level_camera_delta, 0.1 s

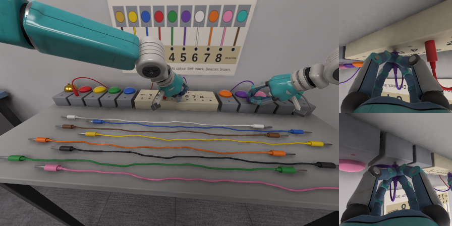R 312 212 407, -36 70 62, -86 -51 7, 5, tips 0 -4 119, 6 0 120, 0 14 121, -15 0 121. L 34 213 428, 36 72 59, -89 45 0, 4, tips 0 2 121, 6 0 120, 0 -15 121, -14 0 121. Base. Head 0 35. Camera 279, 0 57 82, 100 0 0

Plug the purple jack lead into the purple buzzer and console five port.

R501515500499500500495t500518486i470500472m499470477r532500475 L500516501499500501496t500480483i470500472m504534472r530496477
